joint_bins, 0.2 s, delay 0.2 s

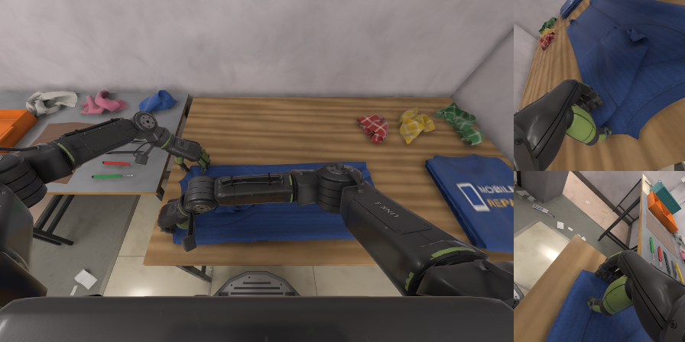R joints 58 -5 -93 88 54 -52 6, 289 225 801, 0 0 -100, 0 100 0, 41, tips 15 19 124, 21 75 125, 4 75 125, -13 75 122, -27 77 109. L joints 70 45 -91 71 119 -59 -80, 506 224 803, 0 1 -100, -1 100 1, 41, tips 15 -19 124, 21 -75 125, 4 -75 125, -12 -75 121, -27 -77 109. Torso joints 424. Base. Head 0 55. Camera 96 3 1382, 57 0 -82, 0 -100 0

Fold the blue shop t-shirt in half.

127 128 127 127 127 129 127 108 128 128 128 128 128 128 128 128 128 128 128 128 128 128 128 126 127 128 126 128 129 127 108 128 128 128 128 128 128 128 128 128 128 128 128 128 128 128 128 128 128 128 128 128
